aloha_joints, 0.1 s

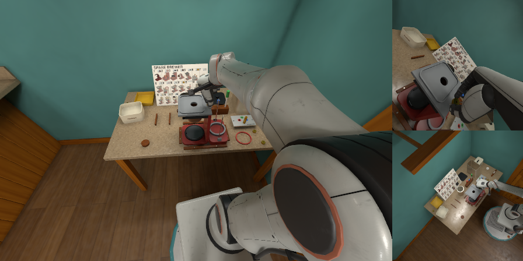R joints 8 -14 123 -9 35 -26, 559 -60 314, 6 -19 -98, 99 10 4, 8, tips 22 46 177, 22 88 178, 9 63 91, -14 60 81, -31 58 74. Torso joints 474. Base. Camera 15 138 786, 62 -15 -77, -24 -97 0
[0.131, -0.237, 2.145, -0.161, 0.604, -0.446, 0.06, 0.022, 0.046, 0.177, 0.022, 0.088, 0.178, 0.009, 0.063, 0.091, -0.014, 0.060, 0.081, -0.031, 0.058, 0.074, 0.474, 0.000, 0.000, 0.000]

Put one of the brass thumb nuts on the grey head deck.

[0.124, -0.237, 2.157, -0.180, 0.587, -0.417, 0.00, 0.022, 0.051, 0.175, 0.022, 0.082, 0.177, 0.009, 0.063, 0.091, -0.014, 0.060, 0.081, -0.031, 0.058, 0.074, 0.474, 0.000, 0.000, 0.000]
